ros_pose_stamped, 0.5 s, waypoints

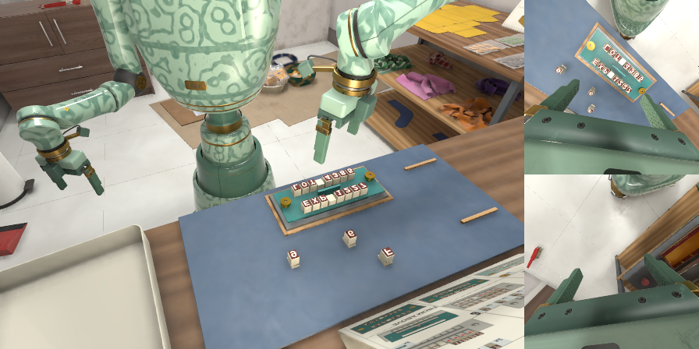R 365 -303 2, 0 0 -100, 0 100 0, 110. L 327 369 210, -3 -8 -100, -87 50 -1, 110. Base. Camera 829 348 585, -70 -19 -69, -22 97 -5
right_pose: {position: {x: 0.3653, y: -0.3029, z: 0.0021}, orientation: {x: 0.000, y: -1.000, z: -0.001, w: 0.000}}
right_gripper: {position: 0.1100}
left_pose: {position: {x: 0.3268, y: 0.3692, z: 0.2096}, orientation: {x: 0.501, y: -0.865, z: 0.024, w: 0.034}}
left_gripper: {position: 0.1098}
base: {forward: 0.0000, left: 0.0000, turn_left: 0.000}

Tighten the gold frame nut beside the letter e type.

right_pose: {position: {x: 0.3654, y: -0.3030, z: 0.0022}, orientation: {x: 0.000, y: -1.000, z: 0.000, w: 0.000}}
left_pose: {position: {x: 0.3221, y: 0.3839, z: 0.2182}, orientation: {x: 0.501, y: -0.864, z: 0.023, w: 0.041}}
